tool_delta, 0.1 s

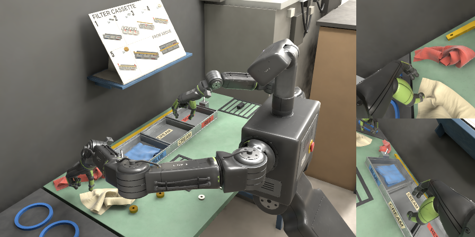R -12 771 1434, -18 98 3, -98 -18 12, 44, tips 15 17 124, 24 76 125, 6 77 125, -10 41 66, -22 39 60. L -400 859 1066, 0 100 -1, 93 -1 -38, 44, tips 15 -17 125, 23 -76 125, 6 -76 125, -10 -40 66, -21 -39 60. Base. Camera 915, -2 48 88, 100 5 0

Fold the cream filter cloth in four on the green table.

R500500500500500500501t500500500i500500500m500500500l500500500 L502502507500500500499t500500500i501500500m500500501r500500500l500500500 B500500500
